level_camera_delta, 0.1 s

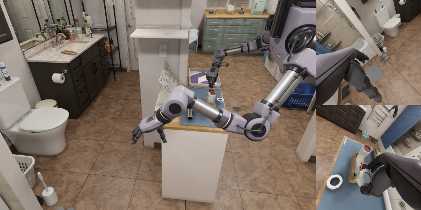R 425 766 1484, 0 100 0, -53 0 -84, 45, tips 15 17 124, 23 78 125, 5 76 125, -12 43 56, -28 40 51. L -39 588 658, 0 100 0, 98 0 -22, 96, tips 15 12 123, 26 -105 124, 5 -106 125, -16 -106 122, -40 -102 103. Base. Camera 919, -1 54 84, 100 2 0

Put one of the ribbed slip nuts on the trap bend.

R501501498500500500485t502520496i499489499m500492498r500500500l500500500 L501500498500500500500t500500500i500500500m500500500 B478518536
